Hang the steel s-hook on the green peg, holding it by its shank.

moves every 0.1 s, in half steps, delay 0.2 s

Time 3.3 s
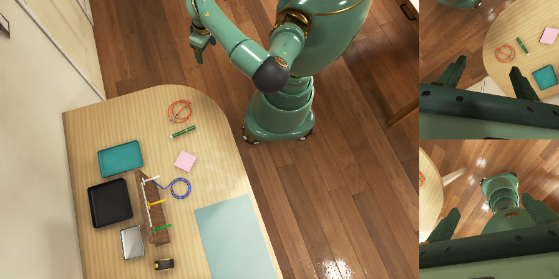C571 R511713478500600500542500591110e542663544 L485714403500600502445501417078e529660345

L430598459507560503500
L431600458506560505484
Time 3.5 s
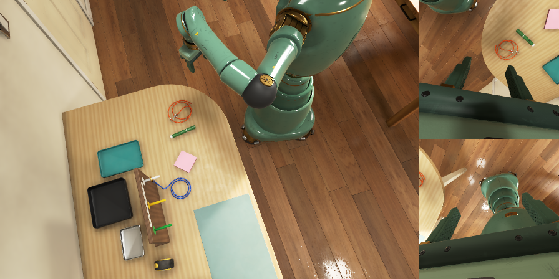C571 R511713478500600500542500591110e542663544 L477725398501600504429504430062e524674341

L433602459506560505500
L433602459508558506484
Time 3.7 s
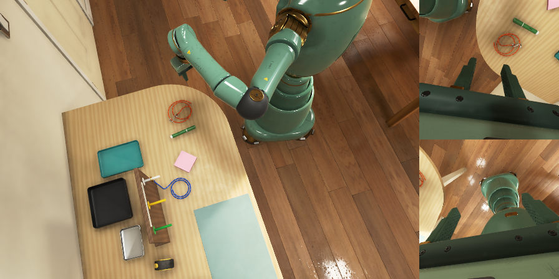C571 R511713478500600500542500591110e542663544 L470735393502600507416505447045e521685339

L436606461507558508500
L441606465507558508500
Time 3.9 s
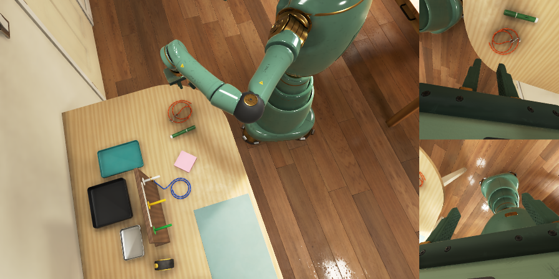C571 R511713478500600500542500591110e542663544 L463746389503600509406506466029e519691339

L453598472507552508500
L465586477507544508500
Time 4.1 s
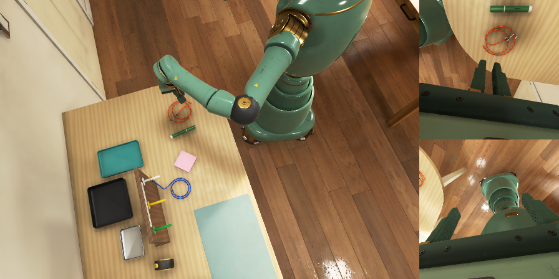C571 R511713478500600500542500591110e542663544 L456757385504599512401505487013e516697341

L479568485504532508500
L489548494502522507500
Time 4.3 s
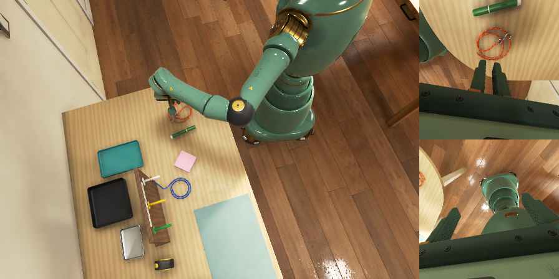C571 R511713478500600500542500591110e542663544 L451768382505599514400504507013e513704343

L495524496
L498508499500504503500
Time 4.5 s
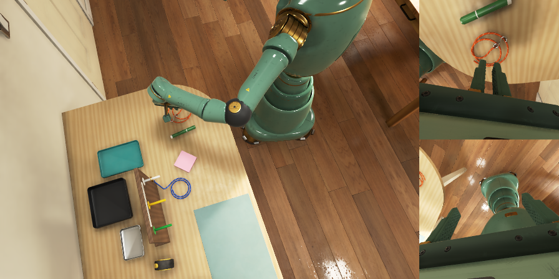C571 R511713478500600500542500591110e542663544 L449776380505599515402502520013e512708344

hold
hold
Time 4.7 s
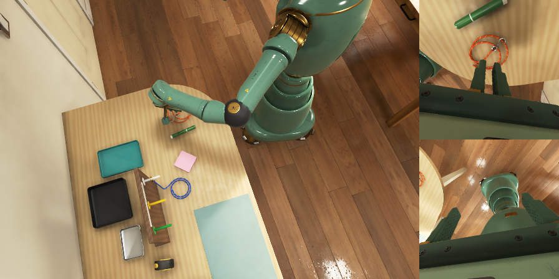C571 R511713478500600500542500591110e542663544 L449779380504599515403501524013e512710344

hold
hold
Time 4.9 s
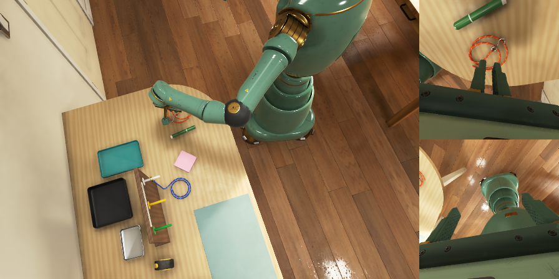C571 R511713478500600500542500591110e542663544 L448779380504599515403500525013e512710344

hold
L500496500
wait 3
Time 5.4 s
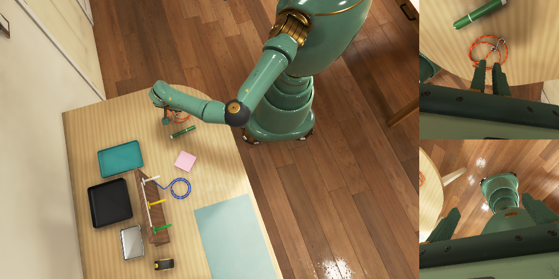C571 R511713478500600500542500591110e542663543 L448779380504599515403500525013e512710344

L495520503510500498500
L488540508519500495500
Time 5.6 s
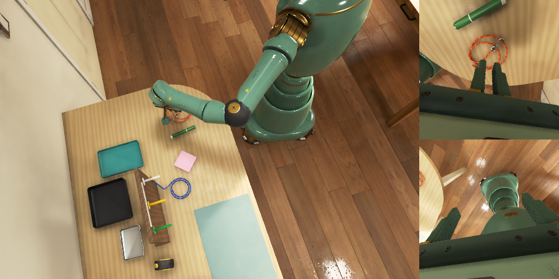C571 R511713478500600500542500591110e542663543 L448779380504599515403500525013e512710344

L484554510526502493500
L484558510526502493500
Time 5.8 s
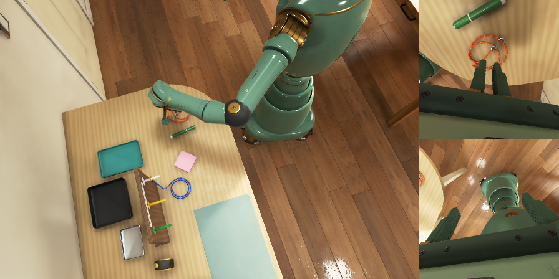C571 R511712478500600500542500591110e542663543 L448780380504598518403500525013e511711345

L487556510526500493500
L491550508525500494500
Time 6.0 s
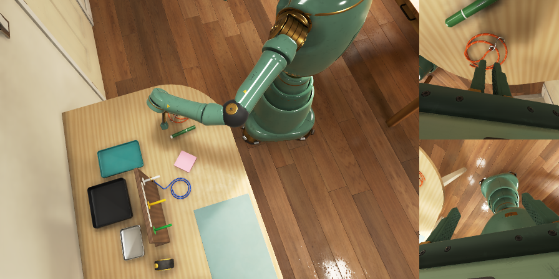C571 R511713478500600500542500591110e542663544 L446786381507596527403500525013e510716347

L495538506518500497500
L499528504511500499500
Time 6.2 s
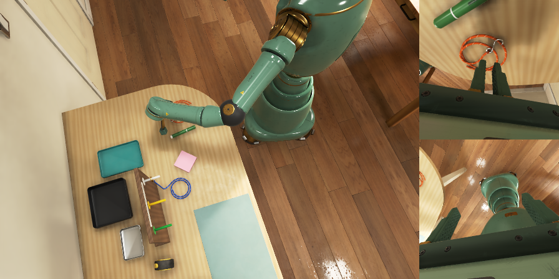C571 R511713478500600500542500591110e542663544 L445792382510593536403501526013e508722351

L500514503506500499500
hold
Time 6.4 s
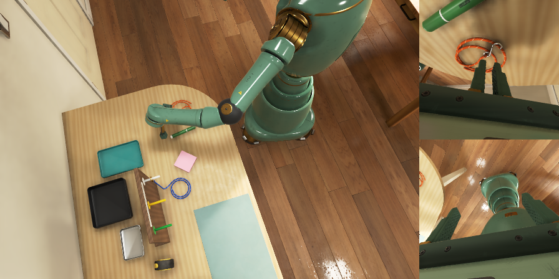C571 R511713478500600500542500591110e542663544 L444797383512589543403501526013e507727354

hold
hold
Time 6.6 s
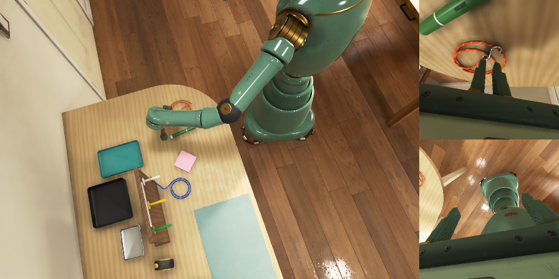C571 R511713478500600500542500591110e542663544 L444799383512588545403500526013e506728355

L501508498
L503518497500502500500
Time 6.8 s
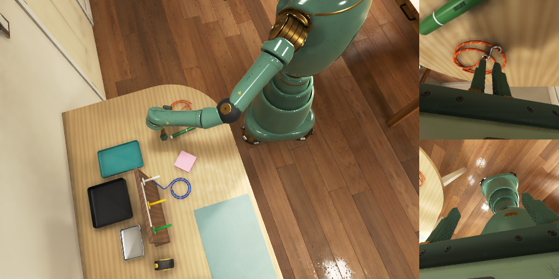C571 R511713478500600500542500591110e542663544 L444799383512588545403500526013e506728355

L503522500
L500518500
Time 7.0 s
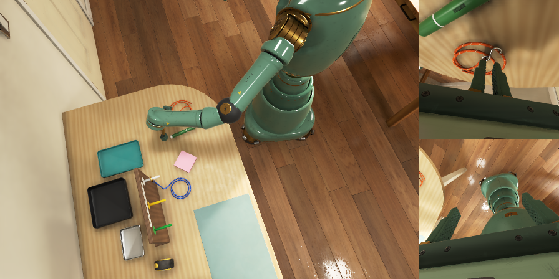C571 R511713478500600500542500591110e542663543 L444800383512588545403500526013e506729356

L500514500
L501508498
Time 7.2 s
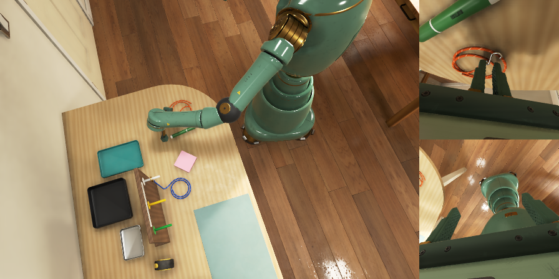C571 R511713478500600500542500591110e542663543 L445802383513588545404500527013e506730357

hold
hold
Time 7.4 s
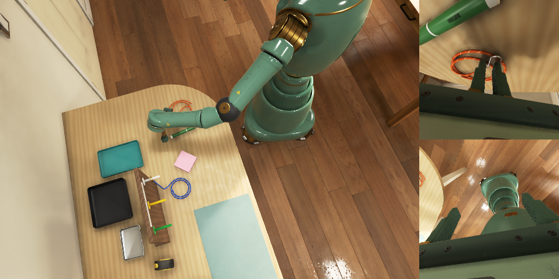C571 R511713478500600500542500591110e542663543 L444804383513588545404500527013e506731358

L500500500499500502487
hold
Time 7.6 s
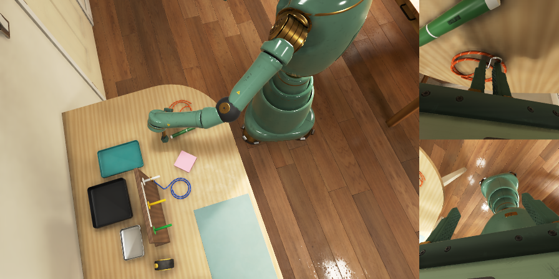C571 R511713478500600500542500591110e542663543 L445804383513588545404500527013e506731358

L502498501
hold
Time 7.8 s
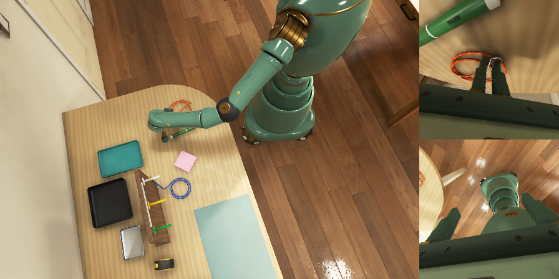C571 R511713478500600500542500591110e542663543 L444804383512589545404500527002e506731358

hold
L500492500
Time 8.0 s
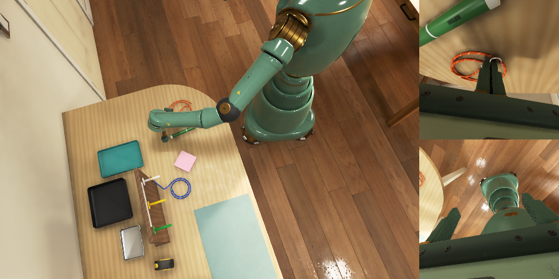C571 R511713478500600500542500591110e542663543 L445804383512589545404500527001e506731358

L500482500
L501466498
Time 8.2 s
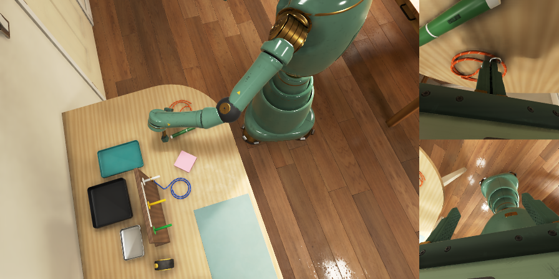C571 R511713478500600500542500591110e542663543 L445804383512589545404500527001e506731358

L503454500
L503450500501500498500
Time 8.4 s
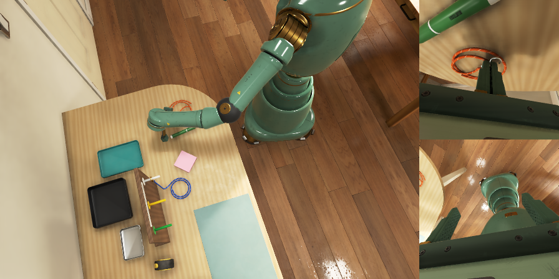C571 R511713478500600500542500591110e542663543 L444802383512589545404500527001e506730357

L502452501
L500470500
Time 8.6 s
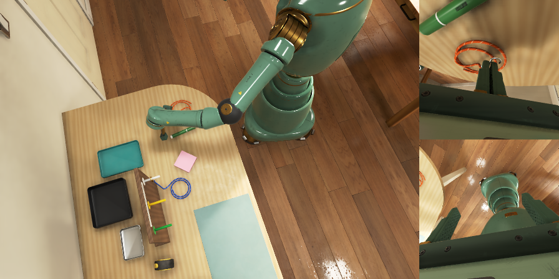C571 R511713478500600500542500591110e542663543 L445797383512589545404500527003e507728355

hold
hold
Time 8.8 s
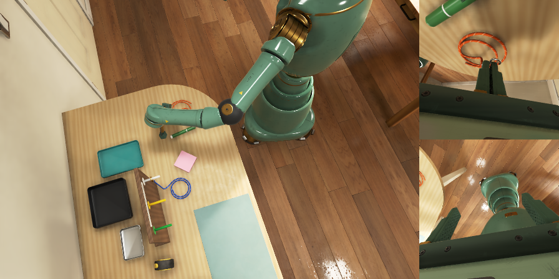C571 R511713478500600500542500591110e542663543 L444792383512588545404500527002e507725353

hold
hold
hold
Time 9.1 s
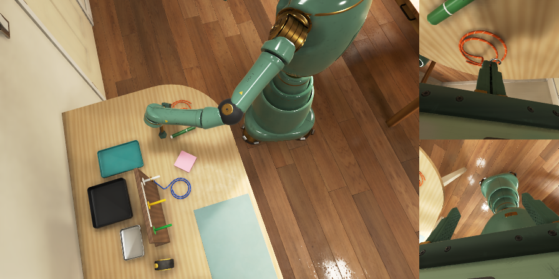C571 R511713478500600500542500591110e542663543 L444792383513588545404500527001e507725353

L500498500e503512503
Le508524506
Le510530510
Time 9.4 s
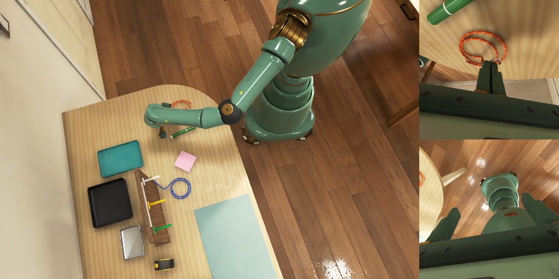C571 R511713478500600500542500591110e542663543 L444792383513588545404500527001e507725353

Le510532513
Le509532515
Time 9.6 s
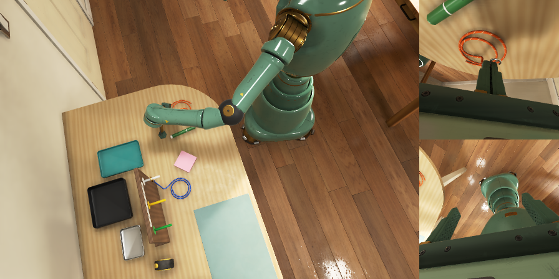C571 R511713478500600500542500591110e542663544 L444792383513588545404500527001e508727353

L500482497499500507500e515516497
L498452496497502516500e528488471
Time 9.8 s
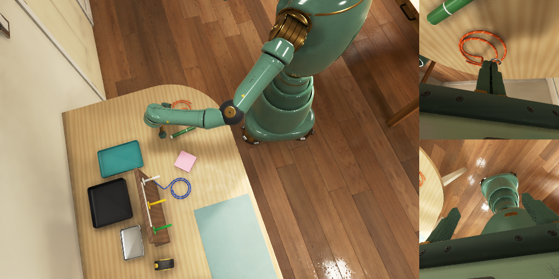C571 R511713478500600500542500591110e542663544 L444792383513588545404500526001e509730355

L498422493495502532500e545460444
L498398493494504546500e562448432
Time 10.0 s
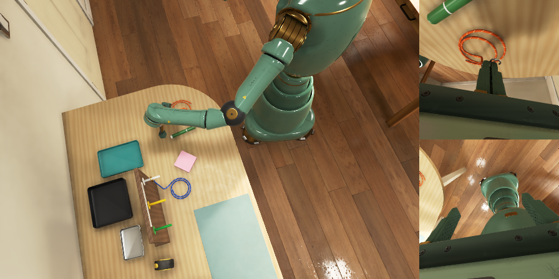C571 R511713478501600500542500591110e542663543 L444789383510589545404497527001e510733355

L495384496490508556500e569464443
L493378497488508560500e566500466
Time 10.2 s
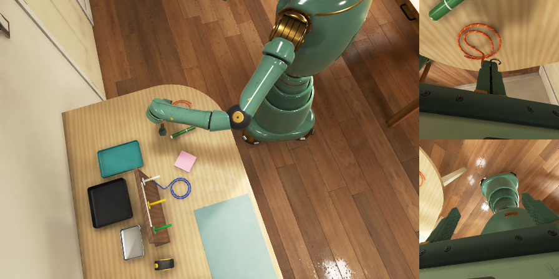C571 R511713478501600500542500591110e542663543 L444780382498590543405485528001e514729349

L492376491484506561500e558526485
L494374485481504562500e547534496
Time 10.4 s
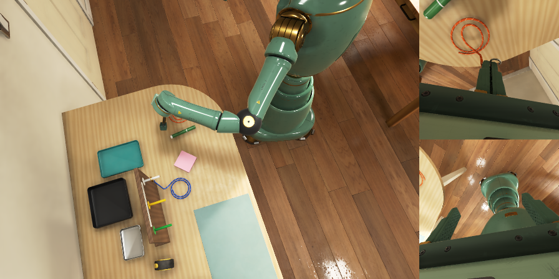C571 R511713478500600500542500591110e542663543 L443768382480590539411466532001e522724343

L495372483478504559500e533532504
L495374483475504557500
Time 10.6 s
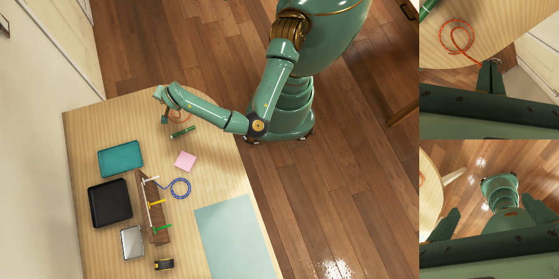C571 R511713478501600500542500591110e542663544 L442755381461585534422450536001e528727341

L495372483472502557500
L498372480470500556500
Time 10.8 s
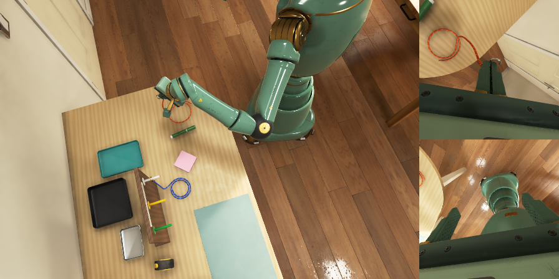C571 R511712478500600500542500591110e542663544 L441741379444578528434438542001e532730341

L500370477466496555500
L502370476464494554500
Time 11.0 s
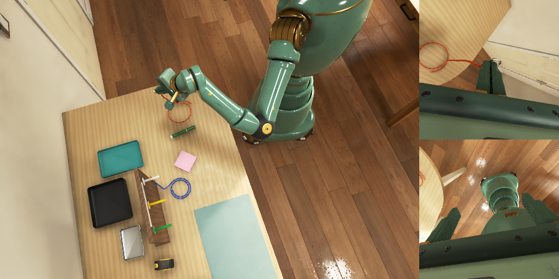C571 R511713478501600500542500591110e542663544 L441728377429568521448430550001e534732341

L506370474463492552500
L508370468461490551500
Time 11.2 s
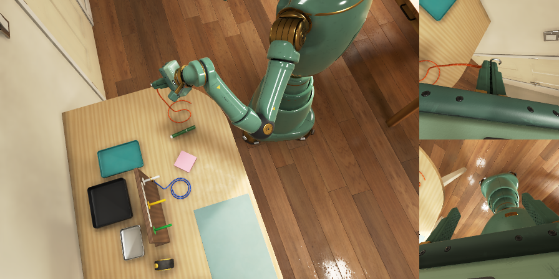C571 R511713478500600500542500591110e542663543 L441714375417555512461428558001e534733342

L513378462464488548500
L518392455465488544500
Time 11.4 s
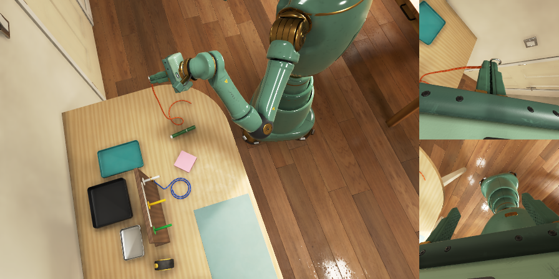C571 R511713478500600500542500591110e542663543 L442701372408540503472431567001e532732342

L522418454470488535500
L522448454479488526500
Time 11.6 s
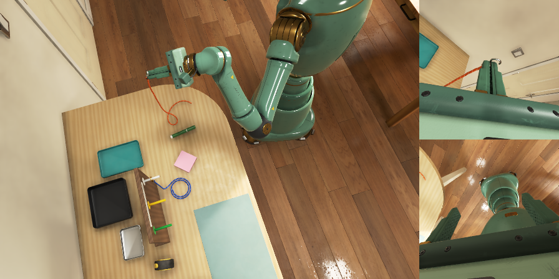C571 R511713478500600500542500591110e542663543 L443688368403524495481436574001e531732342

L518474465486492517500
L508490483
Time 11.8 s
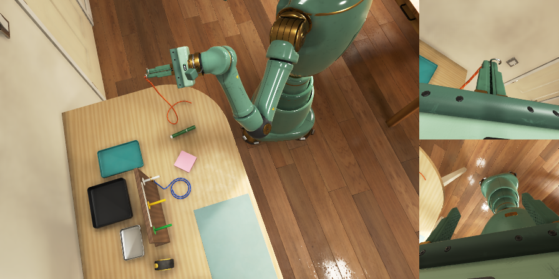C571 R511713478500600500542500591110e542663543 L446680363401512489484442580001e531733343

hold
hold
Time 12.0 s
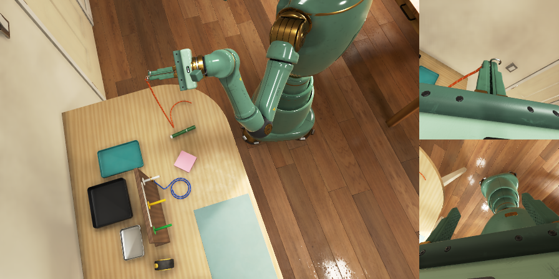C571 R511713478500600500542500591110e542663543 L447679360401507487485445582001e532736344

hold
L501500498
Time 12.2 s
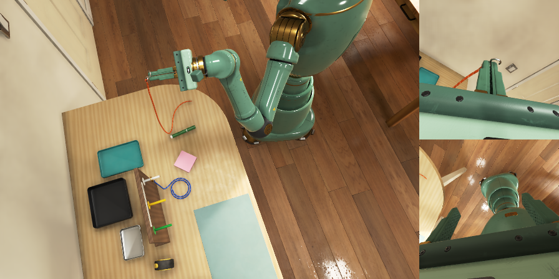C571 R511713478500600500542500591110e542663543 L447678360401507487485445582001e532736344

hold
hold
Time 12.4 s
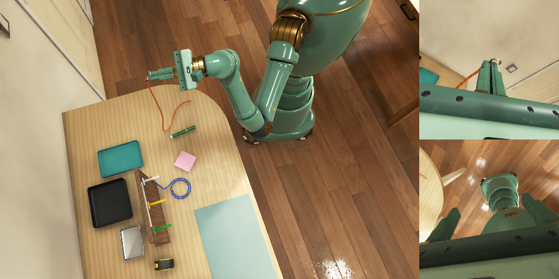C571 R511713478500600500542500591110e542663543 L447678360401507487485445582001e532736344

hold
hold
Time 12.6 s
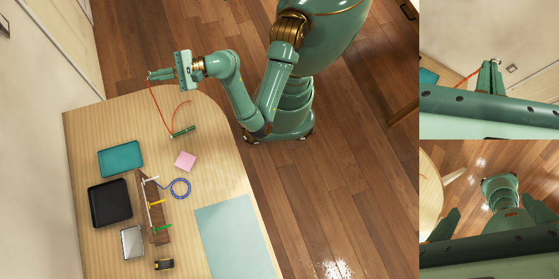C571 R511713478500600500542500591110e542663543 L447679359401507487485445582001e532736344

hold
hold
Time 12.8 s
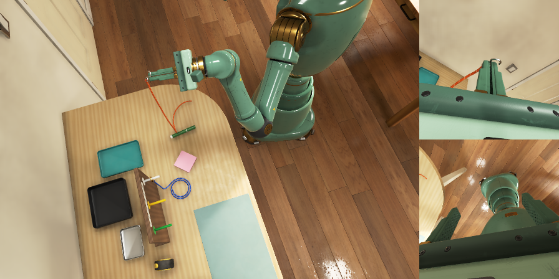C571 R511713478500600500542500591110e542663543 L447679359401507487485445582001e532736344

hold
hold
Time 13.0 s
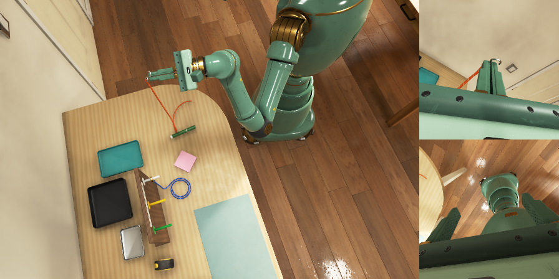C571 R511713478500600500542500591110e542663543 L447679359401507487485445582001e532736344

hold
hold
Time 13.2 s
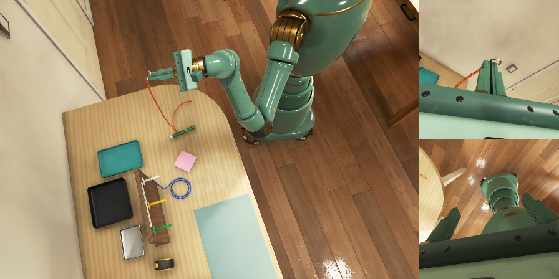C571 R511713478500600500542500591110e542663543 L447679359401507487485445582001e532736344

hold
hold
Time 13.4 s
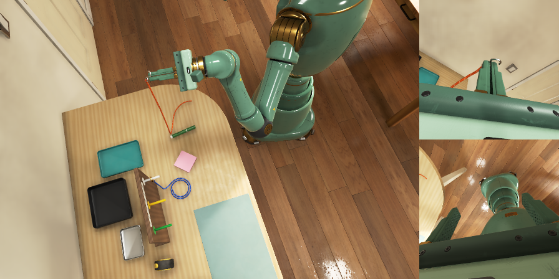C571 R511713478500600500542500591110e542663543 L447679359401507487485445582001e532736344

hold
hold
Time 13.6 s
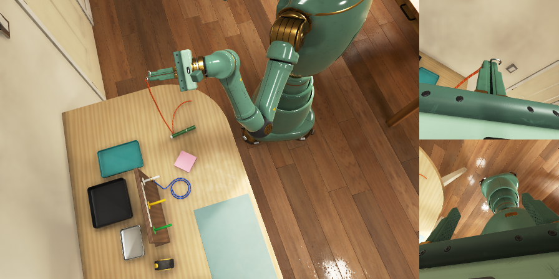C571 R511713478500600500542500591110e542663543 L447679359401507487485445582001e532736344

hold
hold
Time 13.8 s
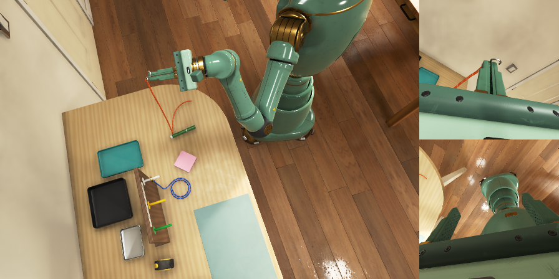C571 R511713478500600500542500591110e542663543 L447679359401507487485445582001e532736344

hold
hold
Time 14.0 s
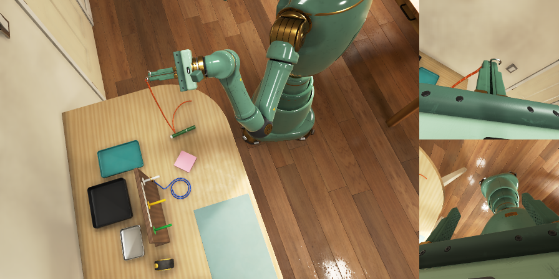C571 R511713478500600500542500591110e542663543 L447679359401507487485445582001e532736344

hold
hold
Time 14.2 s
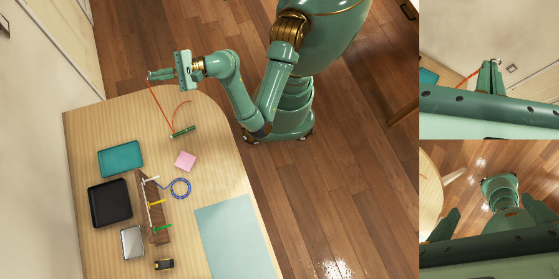C571 R511713478500600500542500591110e542663543 L447679359401507487485445582001e532736344

hold
hold
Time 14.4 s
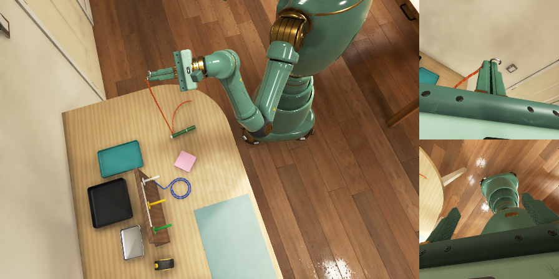C571 R511713478500600500542500591110e542663543 L447679359401507487485445582001e532736344

hold
hold
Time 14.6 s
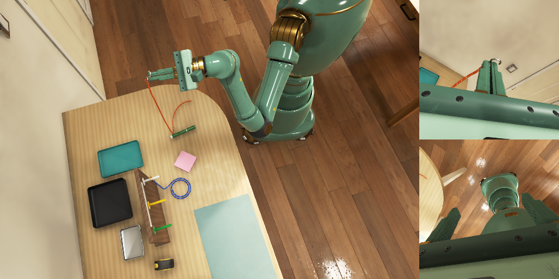C571 R511713478500600500542500591110e542663543 L447679359401507487485445582001e532736344

hold
hold
